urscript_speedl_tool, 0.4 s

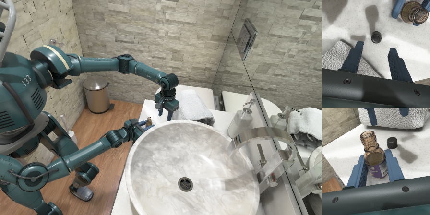R 8 717 636, 69 25 67, 69 1 -72, 31. L 81 673 657, 1 100 -1, -75 1 66, 45. Camera 1608, 6 68 73, 100 -9 0

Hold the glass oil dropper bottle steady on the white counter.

speedl(in_tool([0.000, 0.000, 0.000, 0.00, 0.00, 0.00]), a=5) # right
rq_move(255) # right
speedl(in_tool([0.104, 0.065, -0.104, 0.00, 0.00, 0.00]), a=5) # left
rq_move(151) # left
